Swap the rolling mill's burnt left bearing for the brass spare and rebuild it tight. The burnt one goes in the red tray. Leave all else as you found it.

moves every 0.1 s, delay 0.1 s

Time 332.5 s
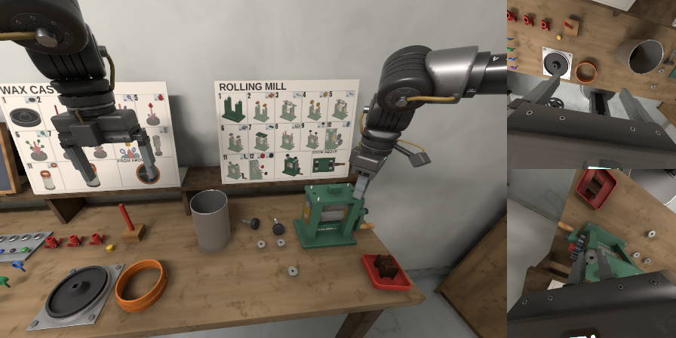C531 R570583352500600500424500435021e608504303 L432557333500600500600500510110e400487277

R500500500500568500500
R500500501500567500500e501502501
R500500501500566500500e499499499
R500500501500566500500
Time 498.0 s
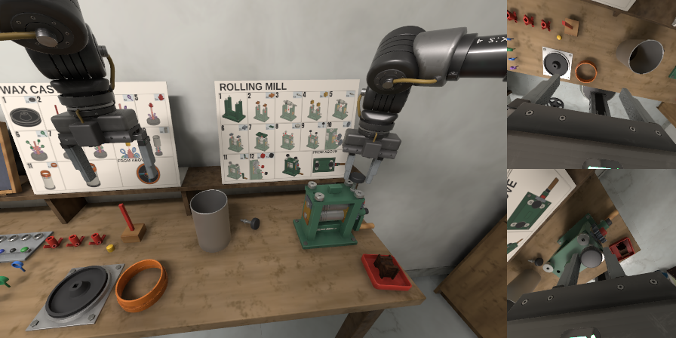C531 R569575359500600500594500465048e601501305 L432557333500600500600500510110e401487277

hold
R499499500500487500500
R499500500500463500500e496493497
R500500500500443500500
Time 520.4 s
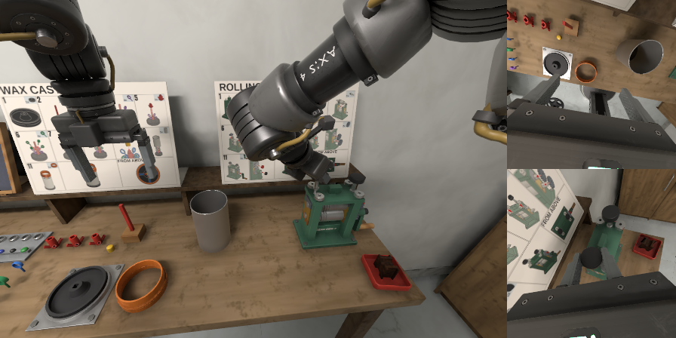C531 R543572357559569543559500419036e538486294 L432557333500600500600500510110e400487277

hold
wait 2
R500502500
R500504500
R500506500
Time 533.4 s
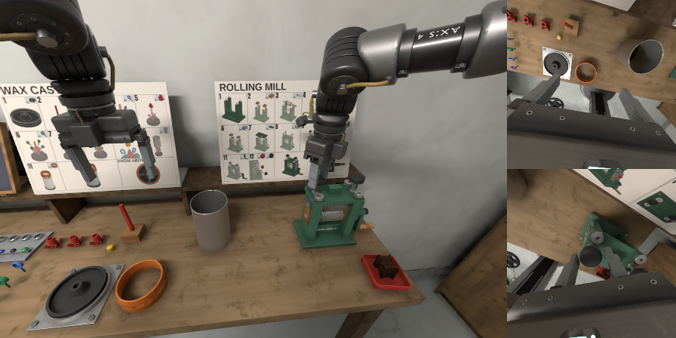C531 R542575356500600500561500579048e583496308 L432557333500600500600500510110e400487277

R500499500500433500500
R501500500500433500500e501501501
R501500500500433500500e501500500
R500500500500433500500e502503502
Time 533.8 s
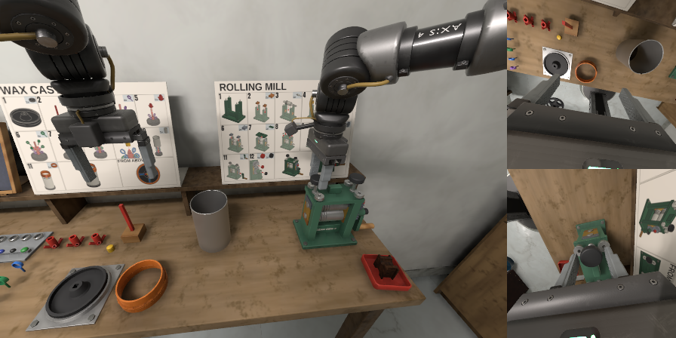C531 R542575356500600500477500597048e582495307 L432557333500600500600500510110e400487277

R500500500500433500500
R500500500500433500500e500501501
R500500500500433500500
R500500500500433500500e501501502
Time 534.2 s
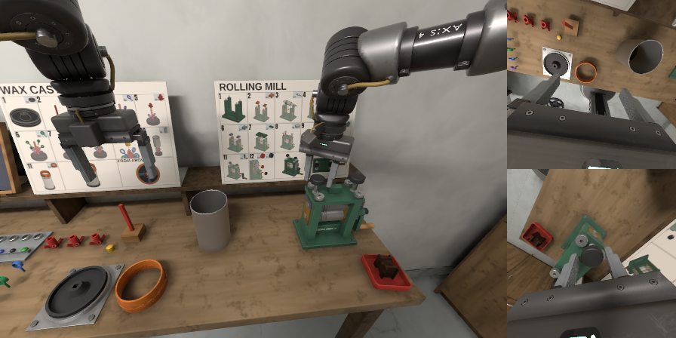C531 R542575356500600500409500542048e583495307 L432557333500600500600500510110e400487277

R500500500500433500500
R500499500500434500500e501501501
R500500500500434500500
R500500500500433500500e501502501
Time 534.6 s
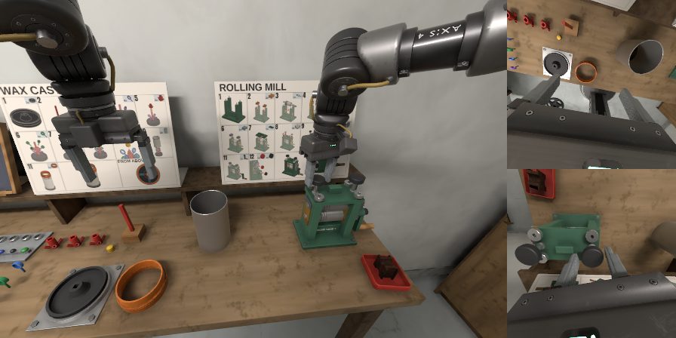C531 R542576356500600500410500456048e583495307 L432557333500600500600500510110e400487277

R500500500500433500500
R500499500500433500500e501501501
R500499499500437500478
R500500499500457500500e501502502
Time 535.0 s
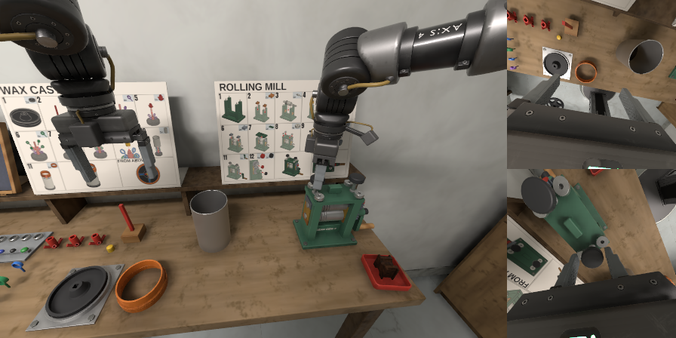C531 R542575356500600500479500402048e582495307 L432557333500600500600500510110e400487277

hold
hold
R500500500
hold
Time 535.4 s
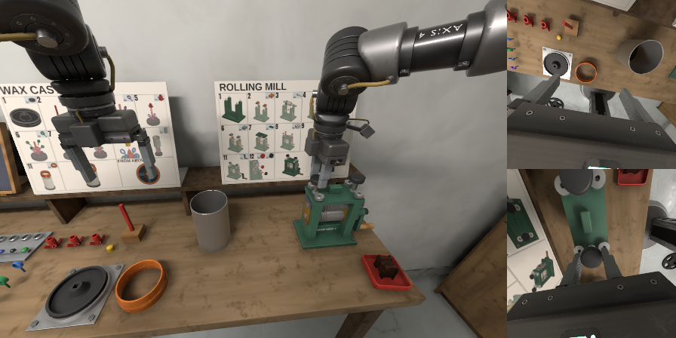C531 R542575356500600500517500401036e583495307 L432557333500600500600500510110e400487277

R500500500500504500500
R500500500500525500500
R500500500500548500500
R500500500500563500500
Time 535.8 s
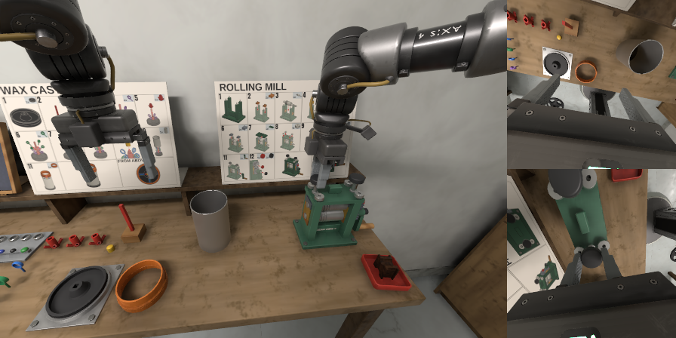C531 R542575356500600500497500400035e583496308 L432557333500600500600500510110e400487277

R500500500500567500500e502504503
R500500500500567500500
R500500501500566500500e500499499
R500500501500567500500
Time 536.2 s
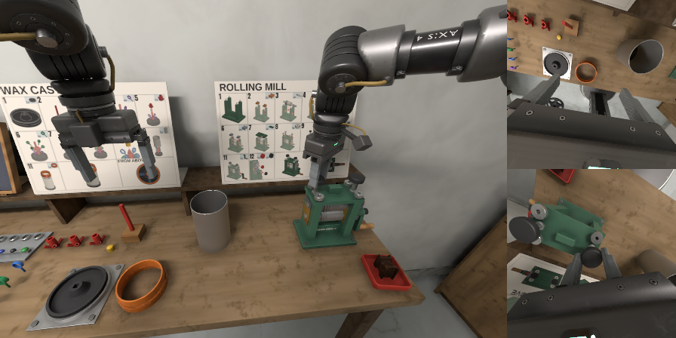C531 R542575356500600500420500439035e584498310 L432557333500600500600500510110e400487277

R501500501501567500500e500498498
R501500501501567500500e501500499
R501500501501566500500e499497497
R501500501501567500500
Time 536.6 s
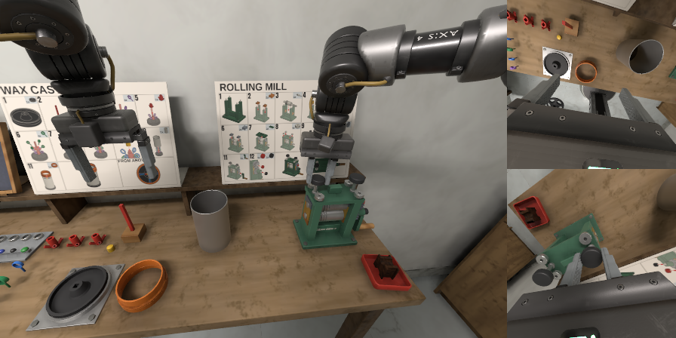C531 R542575356500600500403500525035e585498310 L432557333500600500600500510110e401487277

R501500501501567500500e500498499
R502500501500567500500
R502500501500567500500e499497498
R502500501500567500500
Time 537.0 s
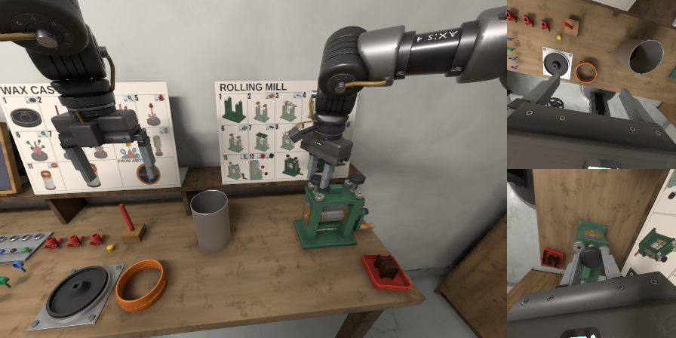C531 R542576356500600500459500591035e585499310 L432557333500600500600500510110e401487277

R502500500501566500500e499497497
R502500500500567499500
R502500500500567499500e498496497
R502500500500568499500
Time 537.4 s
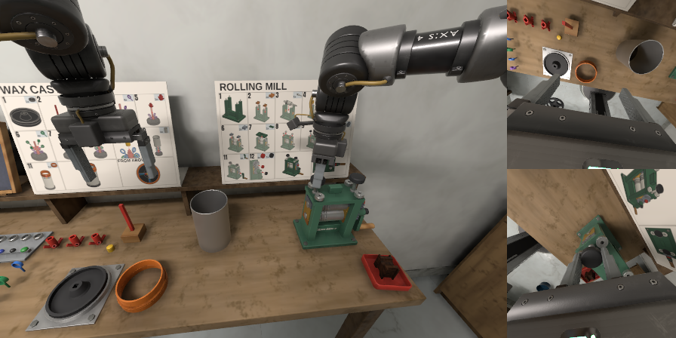C531 R541575356500600500545500589035e585498310 L432557333500600500600500510110e401487277

R502500499500567500500e500498499
R502500499500567500500e501500500
R502500499500563499500
R502500499500542499500
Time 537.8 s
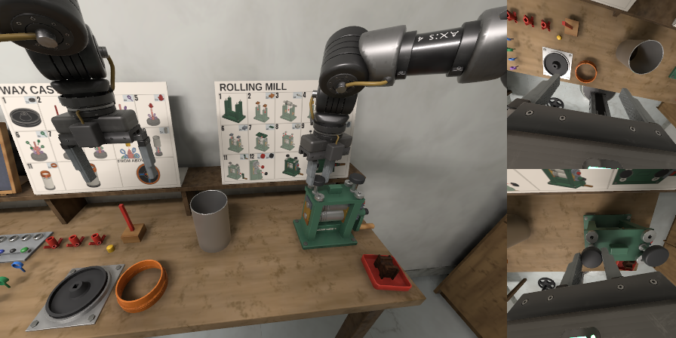C531 R542576356500600500598500520035e585498310 L432557333500600500600500510110e401487277

R501500499500519500500
hold
R501500499
hold
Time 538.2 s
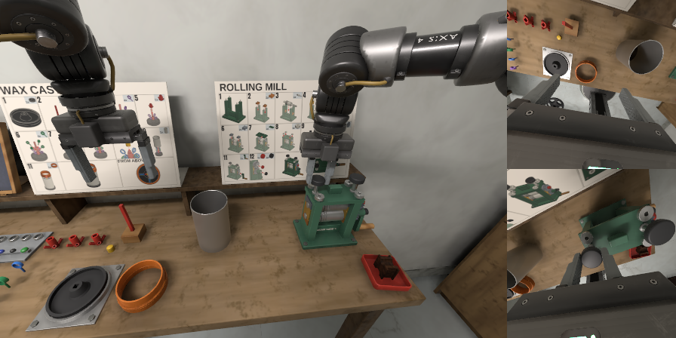C531 R542576356500600500600501493035e586500311 L432557333500600500600500510110e400487277

R501500499500499499513
hold
hold
hold
R499500500500486500500
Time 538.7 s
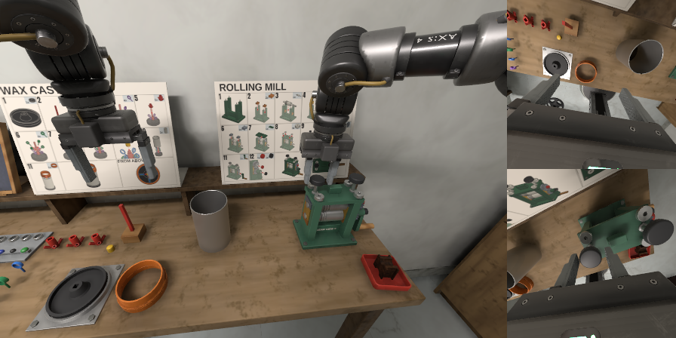C531 R542576356500600500600500493048e585500311 L432557333500600500600500510110e400487277

R500500500500463500500e497493494
R500500500500443500500
R500499499500435500500
R500499499500433500500e494489492
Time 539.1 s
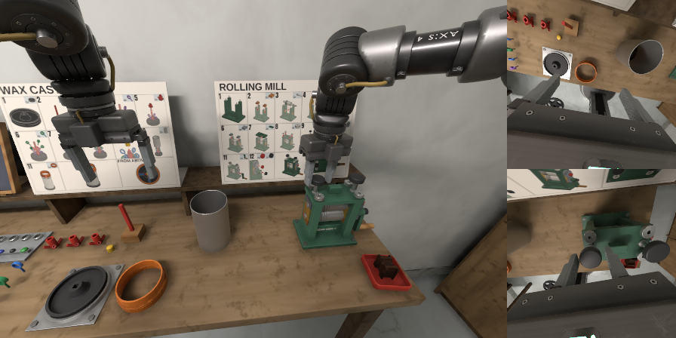C531 R542576356500600500594500534048e584498309 L432557333500600500600500510110e400487277

R500500500500433500500e496493495
R500500500500433500500
R500500500500433500500e500501501
R501500500500433499500
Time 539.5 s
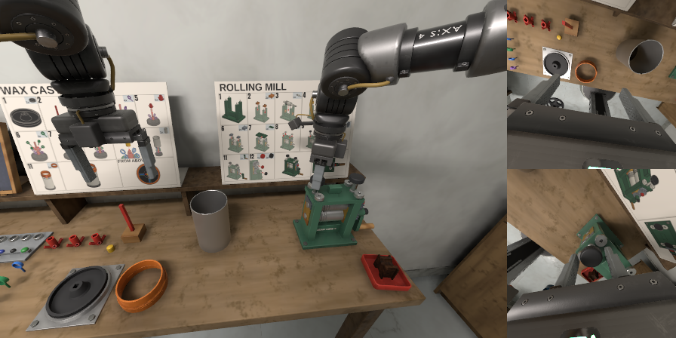C531 R542576356500600500532500595048e583495307 L432557333500600500600500510110e400487277

R500500500500433500500e500502501
R500500500500433500500e500501501
R500499500500434500500e501502501
R500500500500433500500e500500501
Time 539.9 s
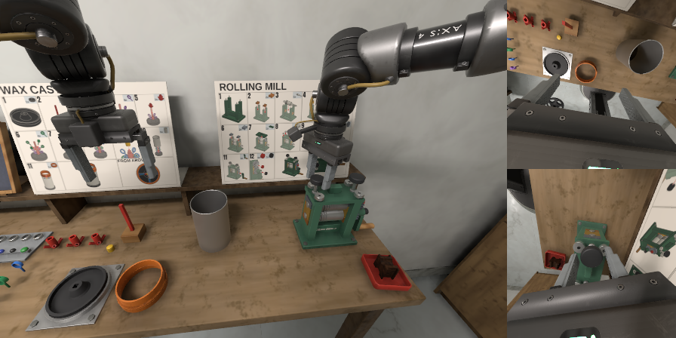C531 R542575356500600500446500584048e583495307 L432557333500600500600500510110e401487277

R500500500500433500500
R500500500500433500500e501501501
R500500500500433500500
R500500500500433500500e501502501
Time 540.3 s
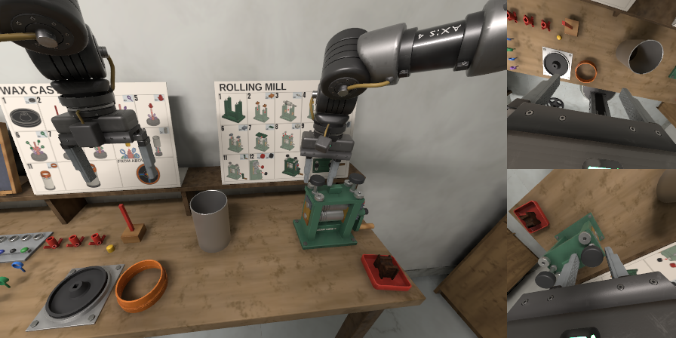C531 R542576356500600500400500510048e583495307 L432557333500600500600500510110e400487277

R500500500500433500500
R500499499500433500500e502502501
R500499499500433500500
R500500500500433500500e502502502
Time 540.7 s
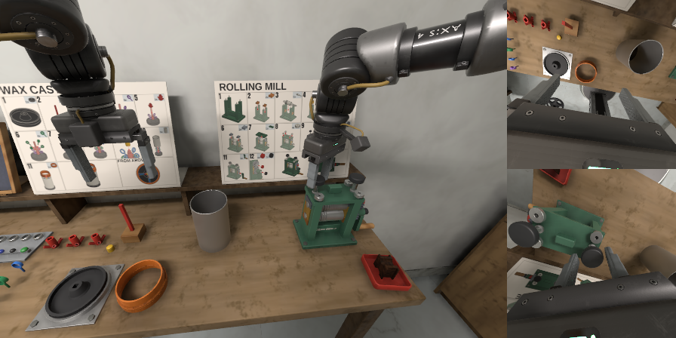C531 R542575356500600500431500428048e582495307 L432557333500600500600500510110e400487277

R500500500500433500500
R500500500500446500478e502503503
R500500500500470500500
hold
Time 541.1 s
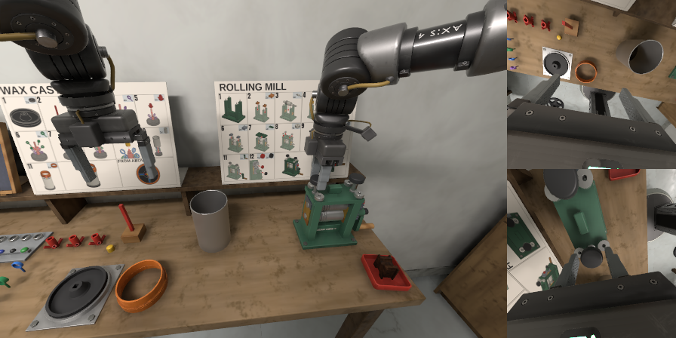C531 R542576356500600500508500400048e583495307 L432557333500600500600500510110e400487277

hold
hold
hold
R500500500500514500500
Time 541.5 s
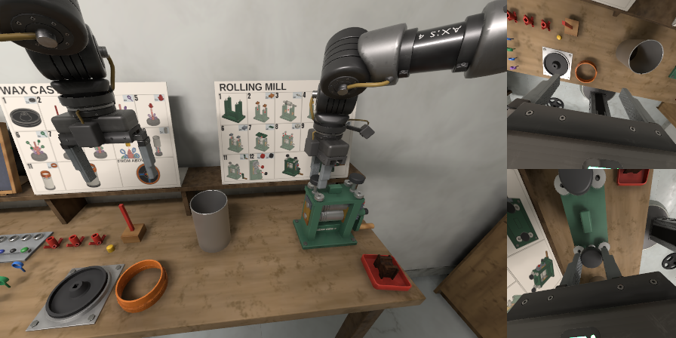C531 R542576356500600500517500401036e583496308 L432557333500600500600500510110e400487277

R500500500500538500500
R500500500500557500500
R500500500500565500500e502504503
R500500500500567500500
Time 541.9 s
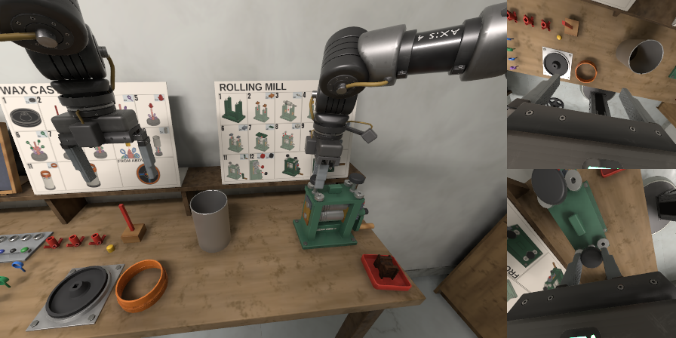C531 R542576356500600500476500403035e584498309 L432557333500600500600500510110e400487277

R500500500500568500500e500499499
R500500501500567500500
R501500501500567500500e499497498
R501500501500566500500
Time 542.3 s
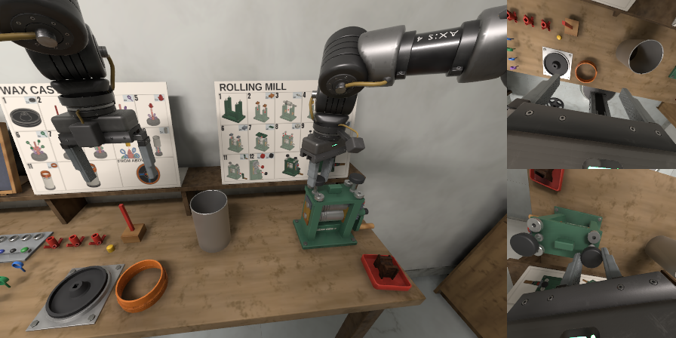C531 R542576356500600500409500459035e584499310 L432557333500600500600500510110e400487277

R501500501501566500500e500497497
R501500501501568500500
R501500501501568500500e499497498
R501500501500567500500
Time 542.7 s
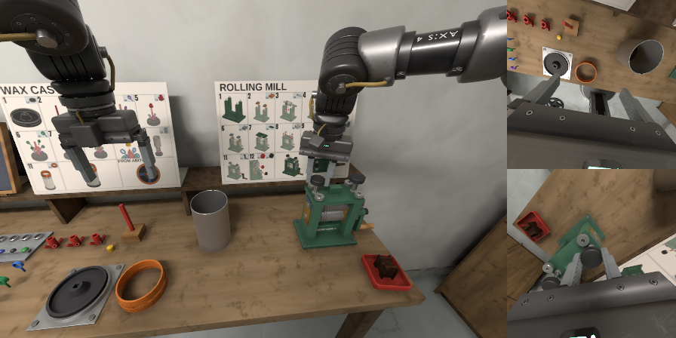C531 R542576356500600500411500545035e585498310 L432557333500600500600500510110e401487277

R502500501500566500500e499497498
R502500501500568500500
R502500500500567499500e499497497
R502500500500567499500e499499499
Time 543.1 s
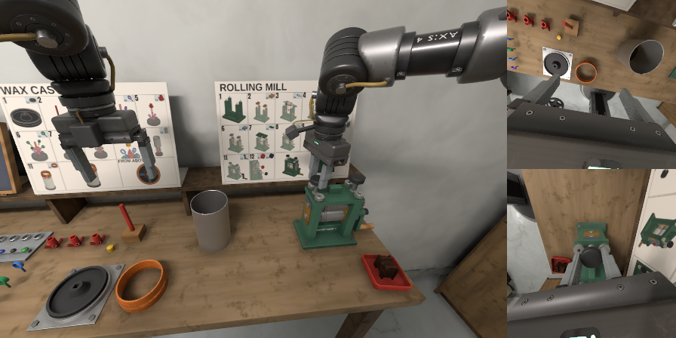C531 R542576356500600500480500598035e585499310 L432557333500600500600500510110e401487277

R502500500500567499500e498497497
R502500500500567499500e500501500
R502500500500567499500e499498498
R502500500500567500500
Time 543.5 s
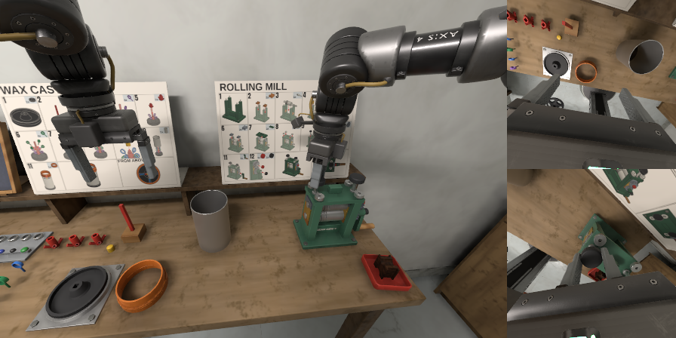C531 R542576356500600500565500576035e585498310 L432557333500600500600500510110e401487277

R502500499500567499500e502504503
R501500499500553499500
R501500499500530500500
hold
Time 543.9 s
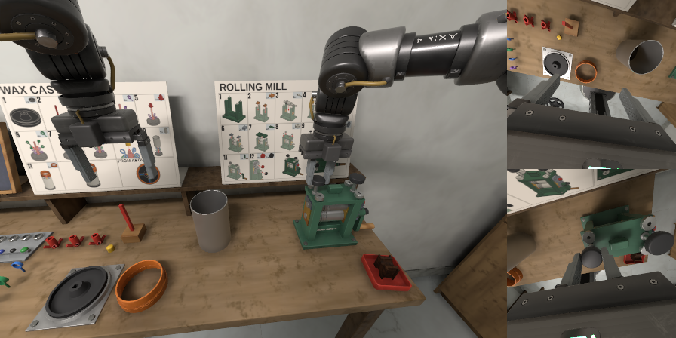C531 R542576356500600500600500502035e586500311 L432557333500600500600500510110e400487277

hold
hold
R501500499500499499512
hold
hold
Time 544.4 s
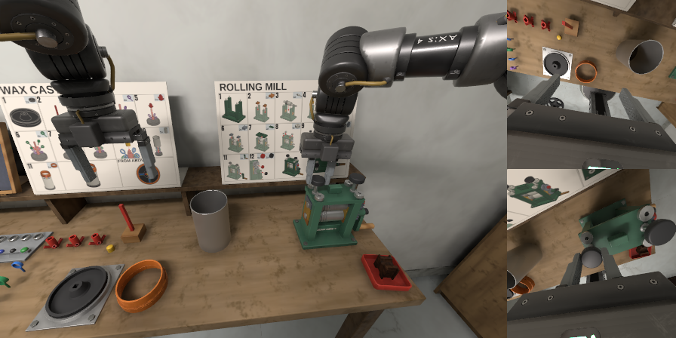C531 R542576356500600500600500493035e586500311 L432557333500600500600500510110e400487277

hold
R500500500500486500500
R500500500500463500500e497493495
R500500500500443500500
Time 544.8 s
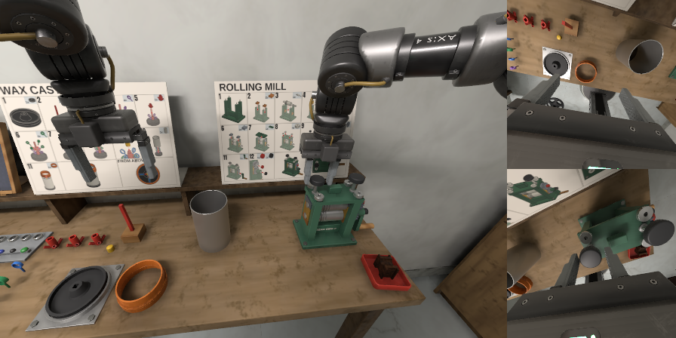C531 R542576356500600500600500498047e585500311 L432557333500600500600500510110e400487277

R500499499500435500500
R500499499500433500500e494490492
R500500500500432500500
R500500500500432500500e496495496
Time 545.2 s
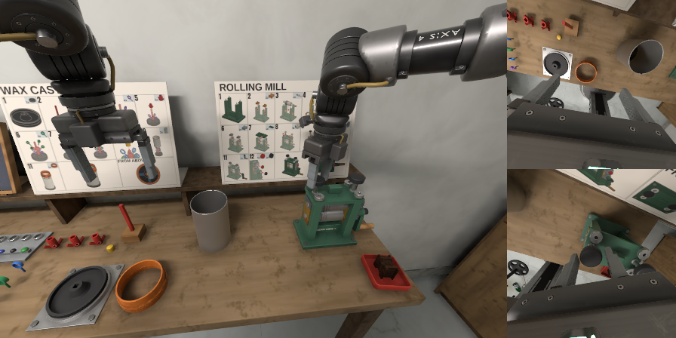C531 R542576356500600500570500571047e584497308 L432557333500600500600500510110e400487277

R500500500500433500500e500500501
R500500500500434500500
R500500500500433500500e500501501
R500500500500433499500
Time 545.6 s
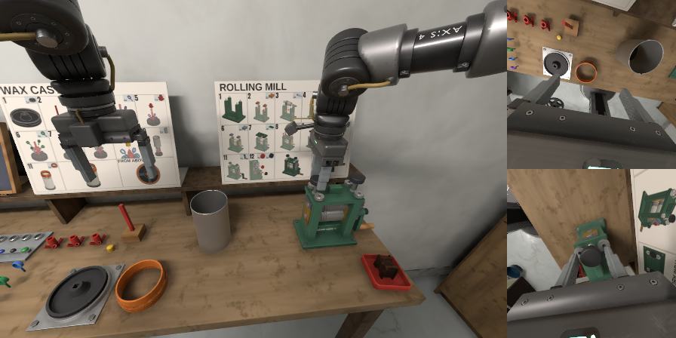C531 R542576356500600500488500599047e583495307 L432557333500600500600500510110e400487277

R500499500500433500500e501502502
R500499500500433500500
R500500500500433500500e502502501
R500500500500433500500
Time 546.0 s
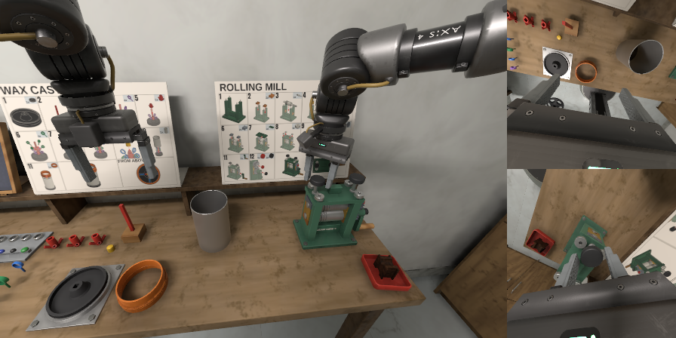C531 R542576356500600500414500552047e583495307 L432557333500600500600500510110e400487277

R500500500500433500500e501502501
R500499500500433500500
R500500500500433500500e502501501
R500500500500433500500e501502502
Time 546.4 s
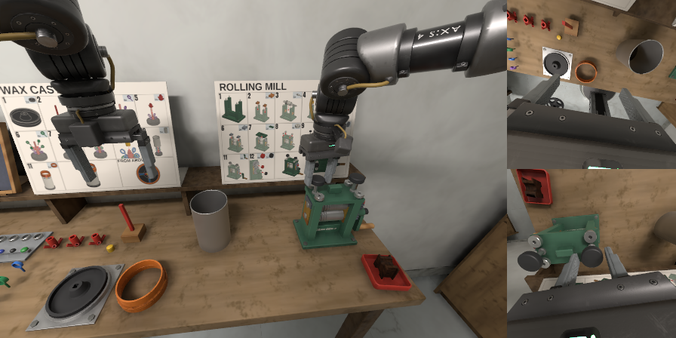C531 R542576356500600500411500455047e583495307 L432557333500600500600500510110e400487277

R500500500500434500500
R500500500500433500500e500500500
R500500499500433500500
R500500499500433500500e501501501
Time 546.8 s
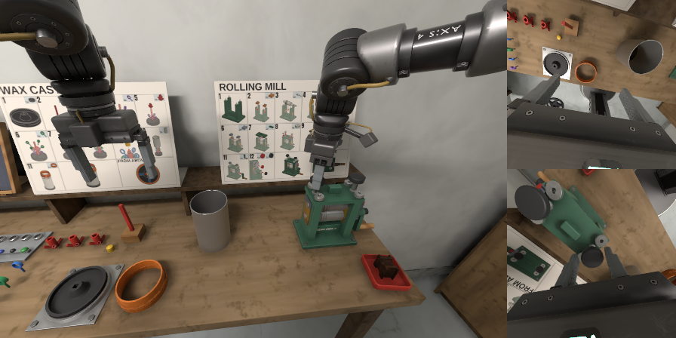C531 R542576356500600500469500405047e583495307 L432557333500600500600500510110e400487277

R501500500500433500500e500500500
R500500500500434500500
R500500500500433500500
R500499500500447500478
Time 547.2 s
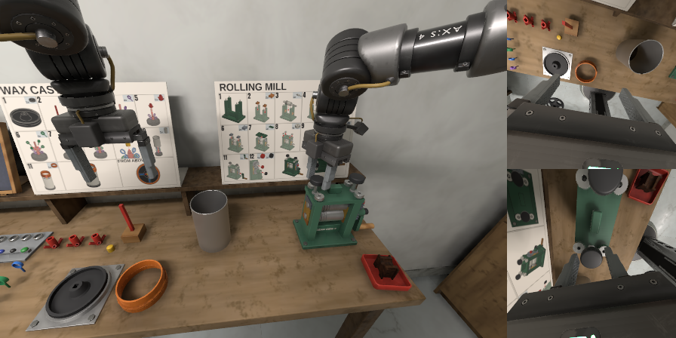C531 R542576356500600500555500416047e583495307 L432557333500600500600500510110e400487277

R500499500500470500500
hold
hold
hold
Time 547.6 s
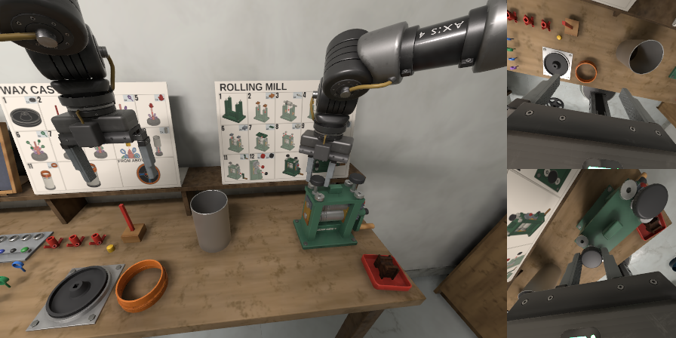C531 R542576356500600501588501452036e582493305 L432557333500600500600500510110e401487277

hold
R501500499500525499500
R501500499500550500500
R500500499499566500500
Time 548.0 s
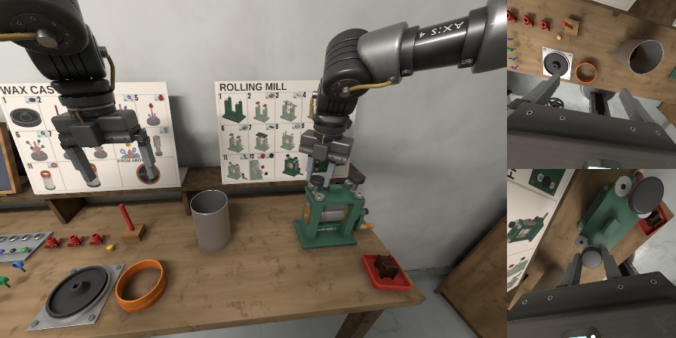C531 R542576356500600501577501436036e582493305 L432557333500600500600500510110e401487277

R500500499499567500500
R500500499500566500500
R500500500500567500500
R500500500500567500500e501503502
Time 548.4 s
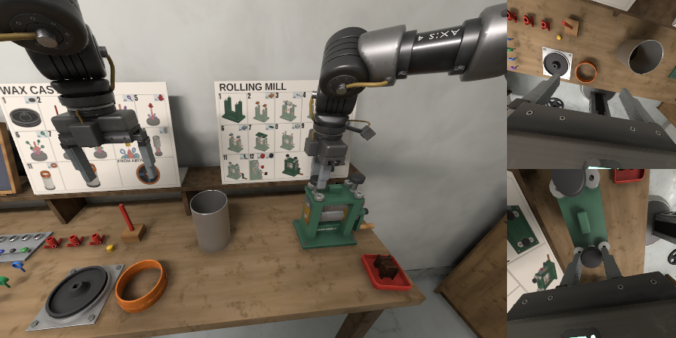C531 R542576356500600500487500401036e585498310 L432557333500600500600500510110e400487277

R500500500500567500500
R500500500500567500500e499497498
R500500501500567500500
R500500501500567500500e499497498
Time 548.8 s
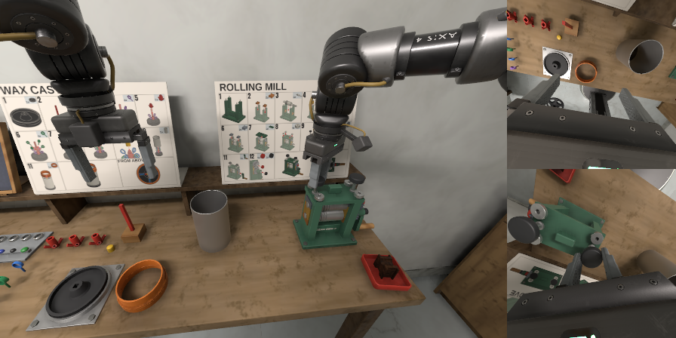C531 R542576356500600500421500439036e585499310 L432557333500600500600500510110e400487277

R501500501501568500500e501500499
R501500501501567500500e500497497
R501500501501567500500e502501500
R501500501501567500500e500498498
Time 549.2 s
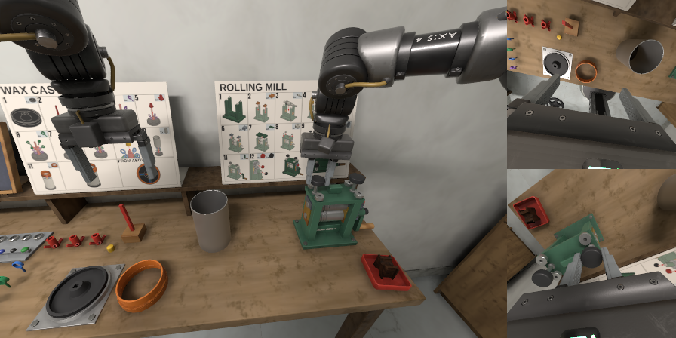C531 R542576356500600500403500525036e585499310 L432557333500600500600500510110e401487277

R501500501501567500500
R502500501501567500500e500498498
R502500501501567500500
R502500501501567500500e499497498
